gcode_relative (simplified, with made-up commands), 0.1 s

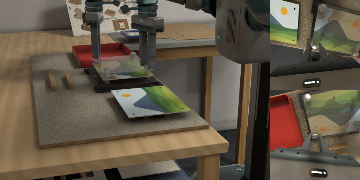R 628 -96 87, 0 0 -100, 32 95 0, 32. L 483 108 88, 0 0 -100, 34 -94 0, 32. Base. Camera 882 1459 452, -24 -92 -31, -97 26 -1

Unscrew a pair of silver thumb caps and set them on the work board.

T1 G91 G1 X0.3 Y0.2 Z-0.4 A0.0 B-0.1 C-11.9 S31.9
T2 G91 G1 X-0.3 Y-0.4 Z0.0 A0.0 B0.0 C-12.0 S32.1
